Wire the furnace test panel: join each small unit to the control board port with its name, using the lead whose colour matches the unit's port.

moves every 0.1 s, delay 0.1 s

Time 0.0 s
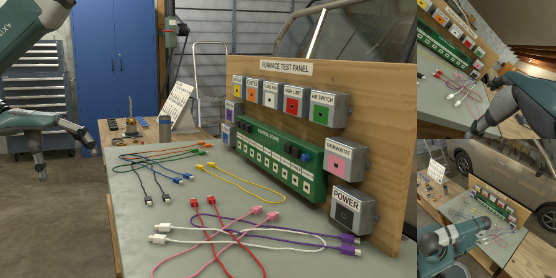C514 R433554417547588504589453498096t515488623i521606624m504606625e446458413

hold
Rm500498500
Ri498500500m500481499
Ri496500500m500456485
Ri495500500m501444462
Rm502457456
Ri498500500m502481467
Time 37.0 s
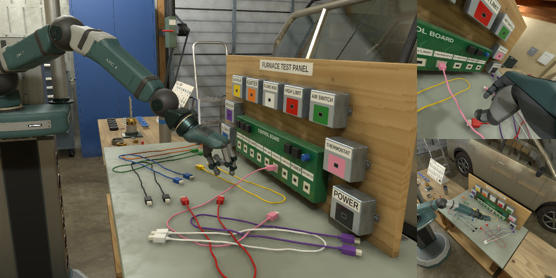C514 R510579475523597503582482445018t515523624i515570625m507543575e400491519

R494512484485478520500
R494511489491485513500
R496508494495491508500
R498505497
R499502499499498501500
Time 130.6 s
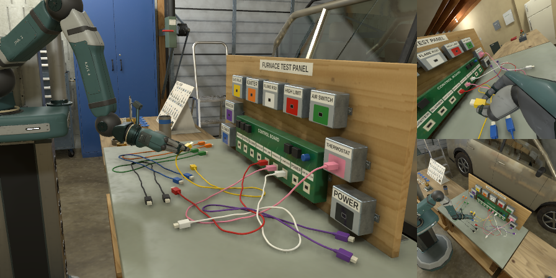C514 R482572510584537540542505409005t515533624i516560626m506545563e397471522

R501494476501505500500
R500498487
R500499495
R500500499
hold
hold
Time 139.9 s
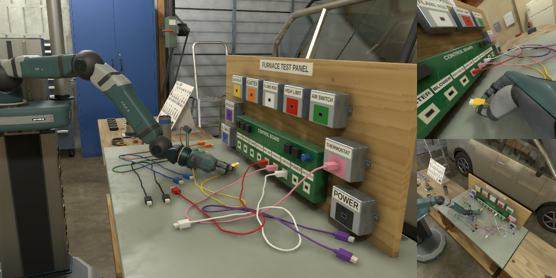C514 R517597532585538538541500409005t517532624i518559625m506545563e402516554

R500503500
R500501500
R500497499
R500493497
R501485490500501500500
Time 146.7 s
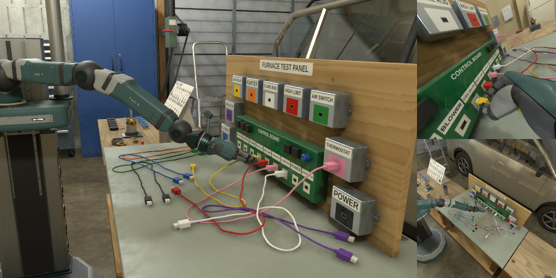C514 R533585527583540539539508408003t516536623i515563625m506545563e402523553

R511500514
R511500515
R511501515
R512501513
R513501511
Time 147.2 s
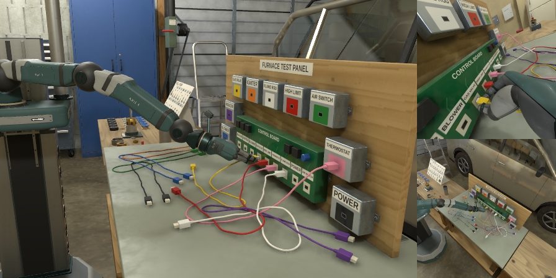C514 R534585527583540539539508408002t514537623i515564626m506545563e402525554

R513500511
R511499512
R508498514
R508499516t508537479
R508501516
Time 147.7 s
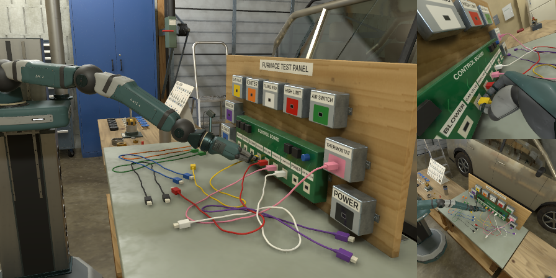C514 R535584527583540539539508408001t512539622i515566626m506545563e402526554

R508502514
R506502511
R503501508
R500500505500500500500
R498500503
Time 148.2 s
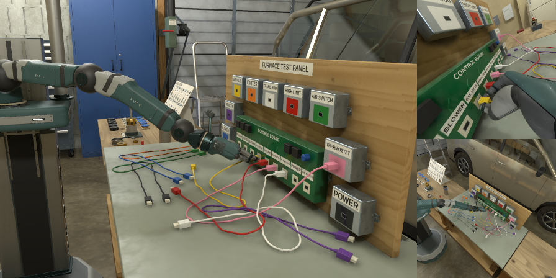C514 R535584527583540539539507408000t513540622i515566626m506545563e402526554

hold
R499500503
hold
R499500503
Rt505527486i507462483
Rt502510496i502486496
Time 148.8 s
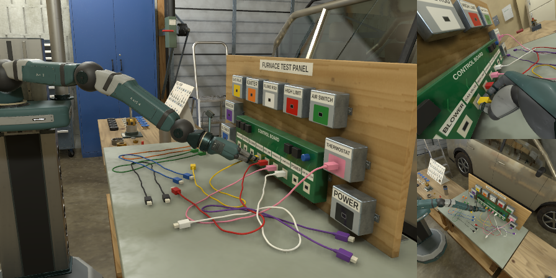C514 R534584527583540539539507408001t513540622i515566626m506545563e402524553

R499500503500500499500t500499500i500501500
R498500501498499498500t500497500i500504500
R497500499495499496500t500496500i500505500
R496500496494499495500t501489501i500504499m500499505
R496501495495500495500t501489501i500501499m500499506
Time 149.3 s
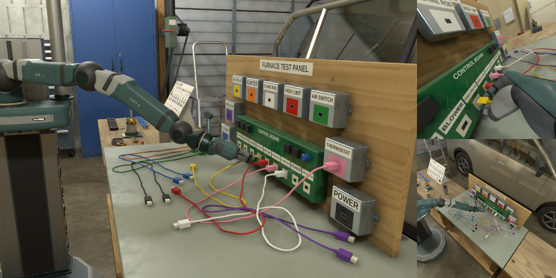C514 R533584527584538538540502408007t513536622i515570626m506545563e402524553

R497501496497500497500t501492501i500497499m500500506
Rt501496501m500500506
Rm500500502
Rt501504501i500496500m500499505
hold
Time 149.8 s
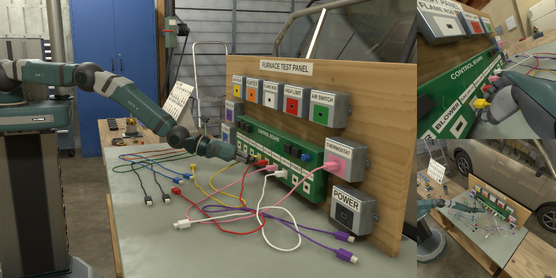C514 R533585525586537536540497408016t515526624i515569625m506544571e402525553

Ri500496500m500500503
Rt500505500i500496500
Rt500505500i500496500
Rt500505500i500496500
Rt500500499i500498500
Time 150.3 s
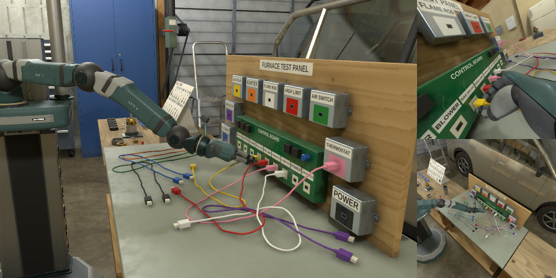C514 R533585525586537536540497408006t515532625i515563625m507543574e402525553

Rt500506498i501494498m500500499
Rt501513496i502488496m500500497
Rt502519494i503483494
Rm500500497
R500499502i503483494m500500497
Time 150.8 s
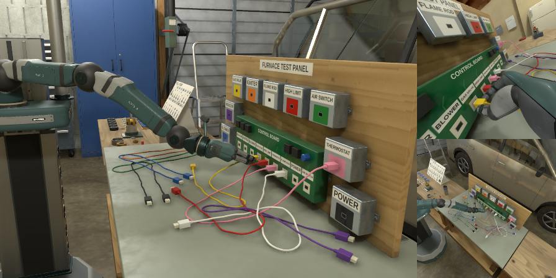C514 R533585525586537536540497408003t516534624i516562625m507544571e402525553

R501499504m500500497
R502499505500499500500m500500497
R502500506m500500497
R502500506
R502500506m500500497
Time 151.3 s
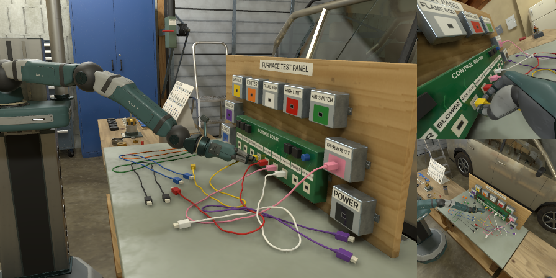C514 R532585526585537537540497409003t516535624i516562625m507544567e402524553

R503499506
R503499506
Rm500501498
hold
R503500506t502520492i504478491
R503500507t504533484i507466483
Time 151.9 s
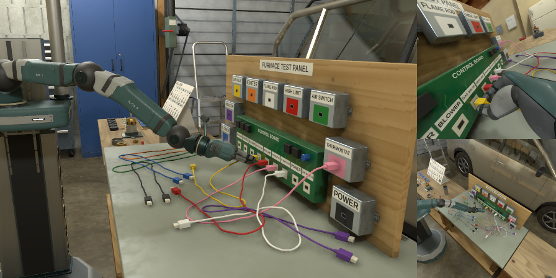C514 R532585526585537537541497409003t516536624i516563625m507545563e402524553

Rt505539478i508459477
R503500507t505539478i508459476
Ri509459476
R504500508500499500500
R505501510
R506501511
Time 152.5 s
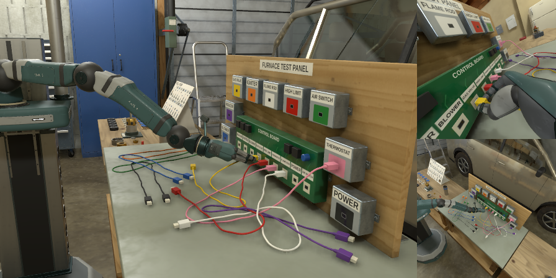C514 R533585526585537537541497409002t516537623i515563625m507545563e402525553

R507501512499498500500
R507502513
R507503514t506538477
R508502512
R509502510
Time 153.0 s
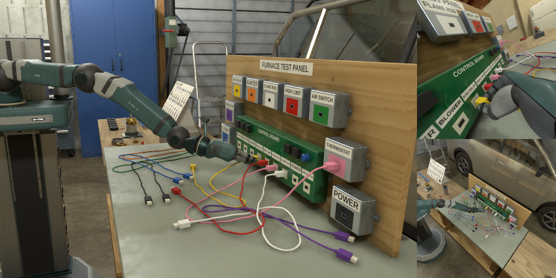C514 R533585527585537537541497409001t516538623i515564625m507545563e402525553

R510500509
R510498510
R509497513
R508499515500498500500
R508502515
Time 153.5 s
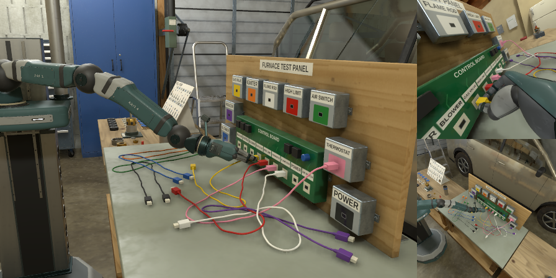C514 R533584527585537537541497409001t515539622i515565625m507545563e402525553

R508504514
R510504511
R511503509500499500500
R510500508
R508499510
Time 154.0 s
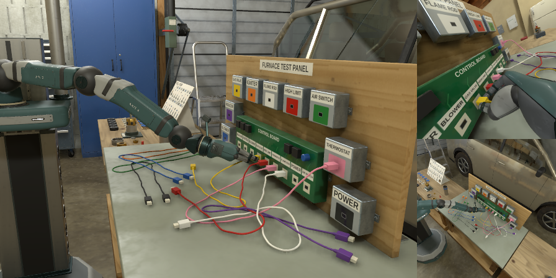C514 R534585527585537537541497409000t515540622i515566625m507545563e402528554

R508499513
R507500515500498500500
R505500511
R504501507500499500500
R502501503500500500500
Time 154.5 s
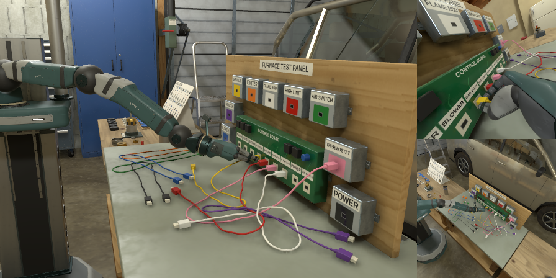C514 R534584527585537537541497409000t515540622i515566625m507545563e402526554

R501501501
R501501502
R501500502
R501500501500500500500
hold
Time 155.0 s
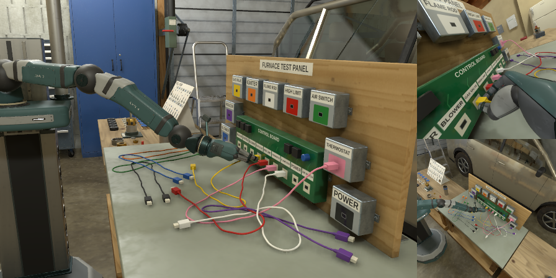C514 R534585527585537537541497409001t516539622i515565625m507545563e402526553

hold
Rt503529486i506466485
Rt501510496i502488497
R499498501t500499500i500501500
R496495502t500498499i499504500
R489489501t500497500i500505500
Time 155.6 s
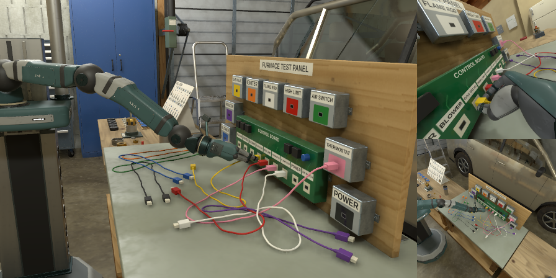C514 R533584527585537537541497409005t516536623i515567625m507545563e402524553

R479483499500501500500t500501500i500500499
R467482496500502500500t500492501i500504500m500500502
R456485494500502500500t500490501i500501500m500499506
R447490490500503500500t499490501
R441495486500504501500t499494501m499500506
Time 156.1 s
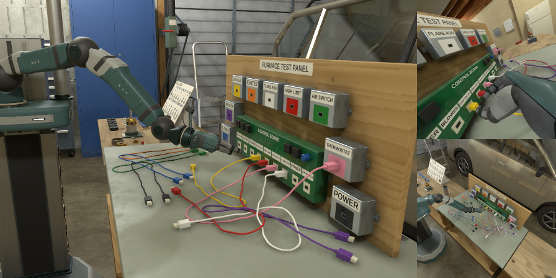C514 R515576523587537533537496407015t516527624i515570625m507544568e397499551

R439498485501505501500m499500506
R440499488503505503500t500498500
R445500501509505507500t500499500
R452500516515504513500
R461500534522503519500m500500501
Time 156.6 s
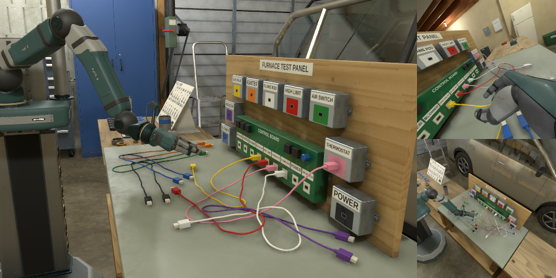C514 R485576521586542530528511405018t515524624i515570625m506544573e387479550

R467499548526504525500
R470499556527505529500
R471499559526506532500
R473498556522507531500
R477498551517507529500
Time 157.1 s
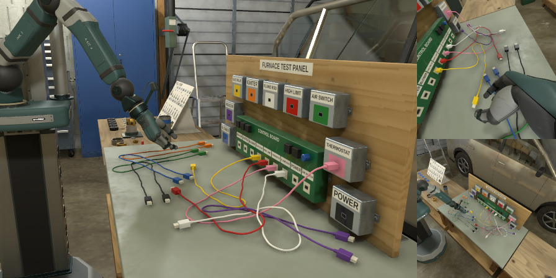C514 R468576548564562545500559419018t515524624i515570625m506543574e375462562

R483499539511505523500
R489499526506503516500
R495499514503501509500
hold
R500500502
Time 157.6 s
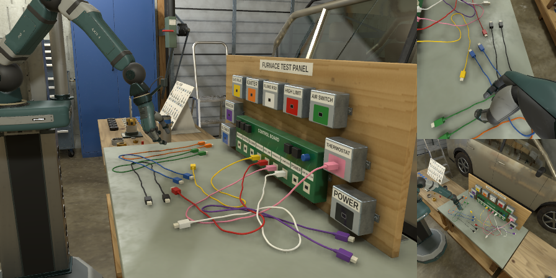C514 R462576560551571549480565427018t515524624i515570625m506543574e374460567

R500500501500500500500
hold
B505500500
B515500500
B527500500
B537500500
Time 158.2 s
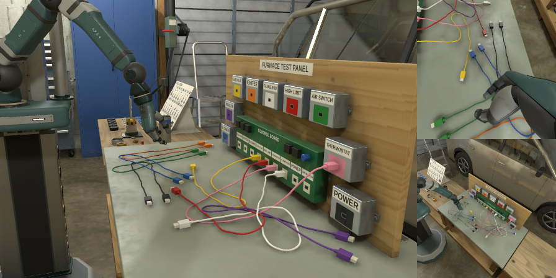C514 R463576558551571549480565427018t515524624i515570625m506543574e375460565

B545500500
B553500500
B560500500
B565500500
B569500500
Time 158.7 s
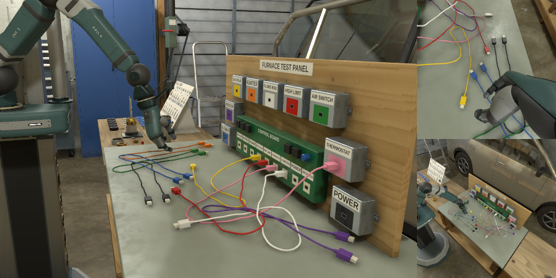C514 R472576531551571549480565427018t515524624i515570625m506543574e385460535

B570500500
B570500500
B568500500
B564500500
B558500500
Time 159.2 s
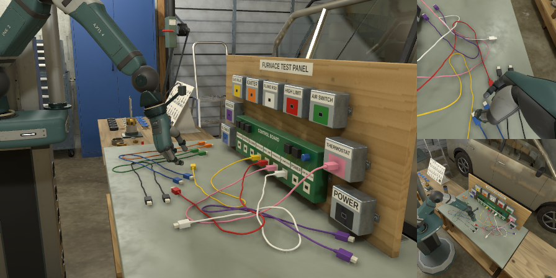C514 R483576496551571549480565427018t515524624i515570625m506543574e396460500

B550500500
B542500500
B533500500
B523500500
B512500500
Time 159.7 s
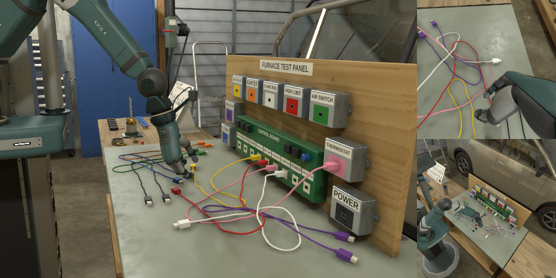C514 R490576474551571550480565427018t515524624i515570625m506543574e403460481

hold
hold
hold
hold
hold
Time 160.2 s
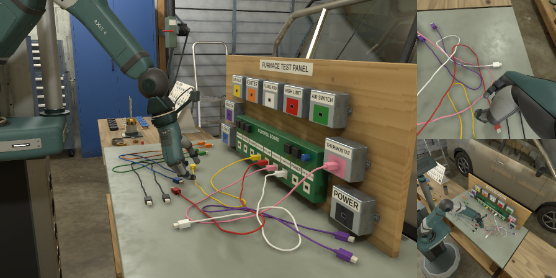C514 R491576473551571549480565427018t515524624i515570625m506543574e403460480

hold
R499500507501501504500
R497501516503502509500
R496502529504503516500
R494502541504505522500
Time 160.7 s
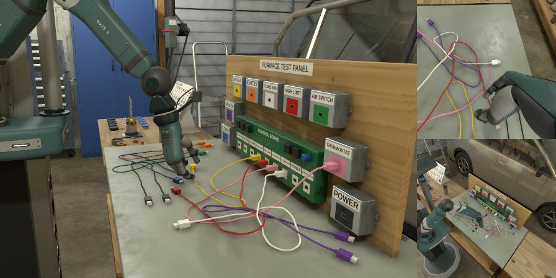C514 R490576477546573550473565429018t515524624i515570625m506543574e405462482

R493502552502506528500
R492503559499506532500
R492504562495506534500
R493506560491506533500
R493509552489504529500
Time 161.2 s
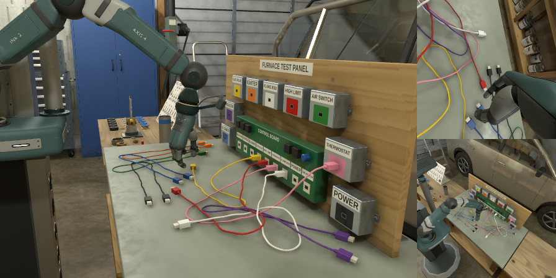C514 R484578506507589546436539434018t515524624i515570625m506543574e420480498

R494511542489503524500
R496511527492501517500
R498510514495501510500
R499506505
R499503502499500502500
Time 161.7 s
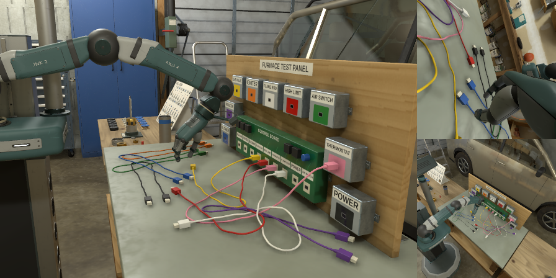C514 R481583523479593532426506433018t515524624i515570625m506543574e428503508

hold
R500501500
R501500499500500500500
R500500500
R500500500
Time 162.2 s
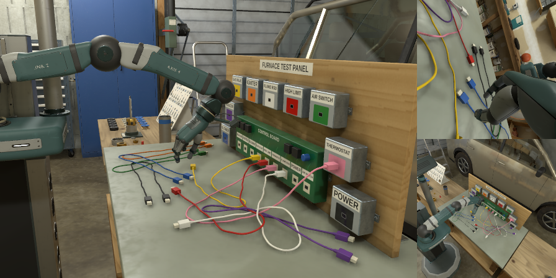C514 R481584523478592531426505433018t515524624i515570625m506543574e429505508

hold
hold
R501505498499501500500
R503511496499502500500
R504518494499503500500
R504521494499503499500
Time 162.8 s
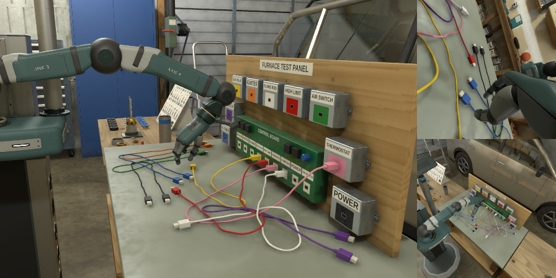C514 R482587522478593531424504435018t515524624i515570625m506543574e430509508

R503520496499502499500
R502516498
R501512499499501500500
R500507500
R500503500500500500500
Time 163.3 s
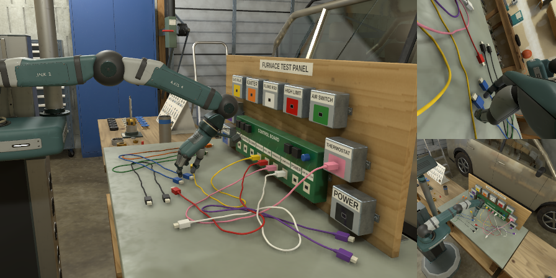C514 R483595520480593530422504437018t515524624i515570625m506543574e431515507

hold
hold
Rt500505500i500496500
hold
Ri500496500
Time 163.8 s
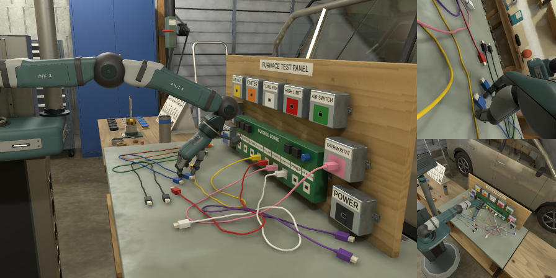C514 R483596520480593530422504437014t515527624i515568625m506543574e431516507

Rt500504500i500496500
Rt500504500i500496500
Ri500495500
Rt500504500i500495500
Rt500504500i500495500
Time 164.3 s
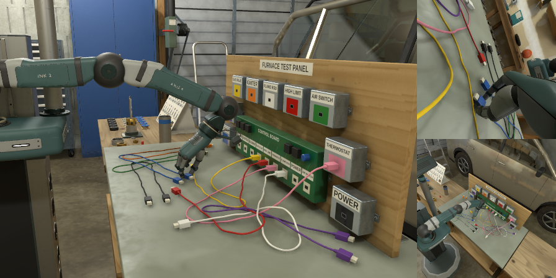C514 R483596520480593530422504437007t515531624i516563626m506543574e431516507

Rt500501499i500498499
Rt500506498i501493498m500500498
Rt501512496i502488496m500500497
R499500500t501514496i502487496
Rt501514496i502487496m500500497
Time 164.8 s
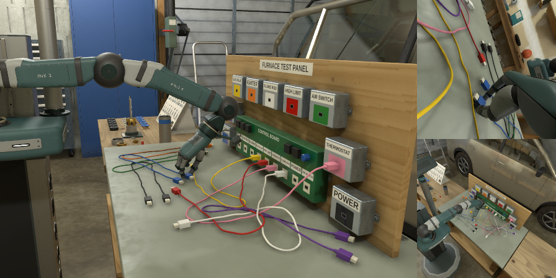C514 R483596520480593530422504437005t515533624i516561625m506544572e431516507

Rm500500497
Rm500500497
Rm500500497
hold
Rm500500497
R500497500501499500500
R500492500503498499500t501513496m500500497
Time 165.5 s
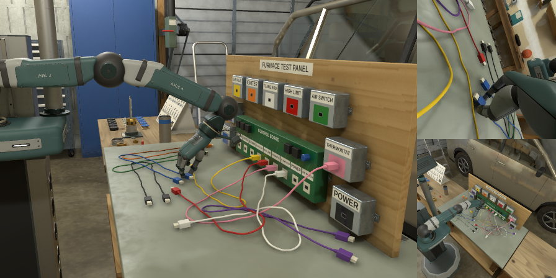C514 R483596520480593530423504437004t515533624i516561625m506544567e431516507

R500486499508492496500
R499482498514486493500i502488496m500501497
R500482497520476490500
R500485497524468486500
R501490498524462484500
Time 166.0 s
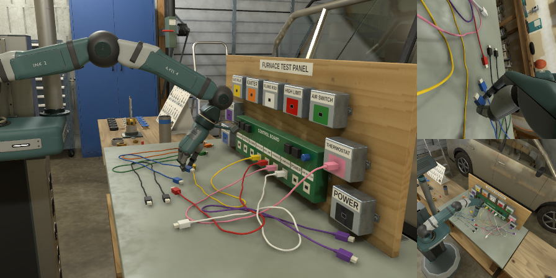C514 R483589520480588543439524425005t515533624i516561625m506545563e428499505

R501495499522458482500
R501498500519455481500
R501499501515454480500
R501499502511453479500
R501499502507452479500
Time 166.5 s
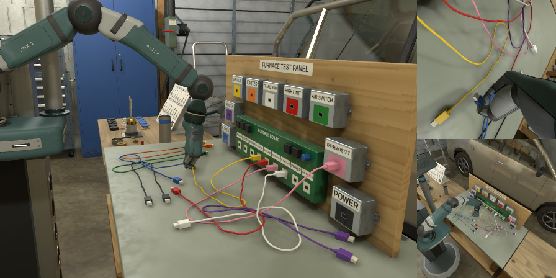C514 R483586520465577553525562426005t515533624i516561625m506545563e417477500

R501499503503452479500
R500498504500452478500
R499498504496452477500
R498498504493453477500
R497499504490454477500
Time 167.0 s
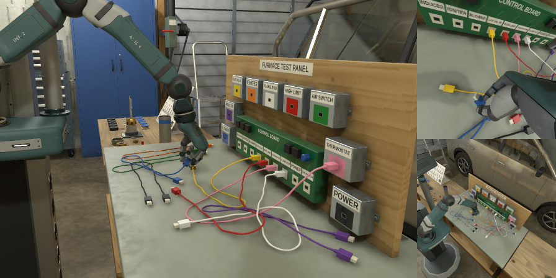C514 R483586521464591520590539481005t515533624i516561625m506545563e410467500

R496500505487456477500
R495505505486460477500
R496509504485464478500
R496514503485470481500
R496517502487476485500
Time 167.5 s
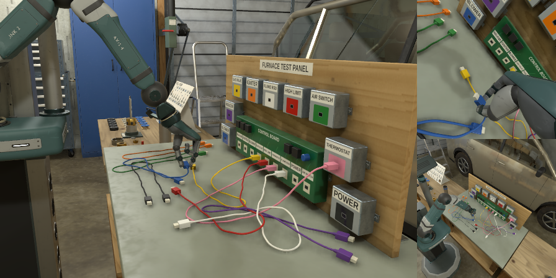C514 R483589521504598482589505546005t515533624i516561625m506545563e406464502

R497516502491484489500
R498514501494490493500
R499509501
R499506501499499499500
hold
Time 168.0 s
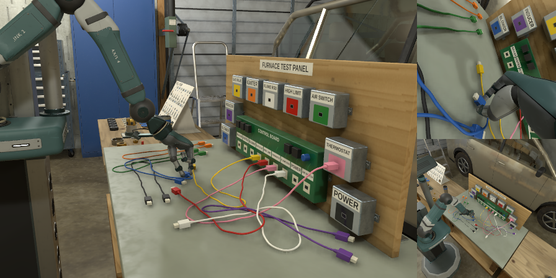C514 R482596521522594472577500564005t515533624i516561625m506545563e410468504

R500501500500500500500
hold
hold
R501500499508511505500t501511497i501489496
R503499498516524510500t501509498i501491497
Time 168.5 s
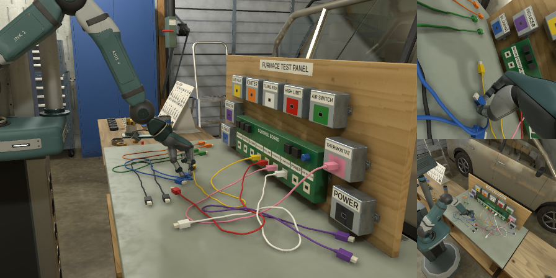C514 R482596521521594473578500563005t515533624i516561625m506545563e410468504

R503500496523534512500t501507498i501492498
R503500495526538510500i501493498
R501501495524534506500t502506498i501494498
R500501496520528502500m500500501
R499502496518524500500t502505499
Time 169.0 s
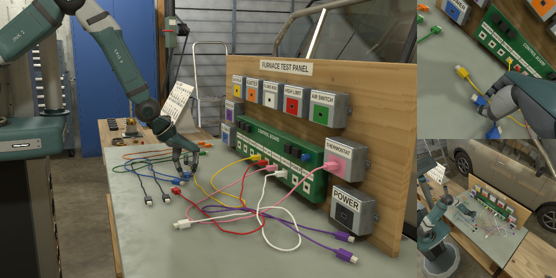C514 R483596521500600509600499508005t515533624i515561625m506545563e411468501

R498502496519524499500t501505499i501494499m500500502
R497503496524528495500i501495499
R496504495531532491500t500505499
R495506495533530487500
R495507496532524484500t500504499m500499501
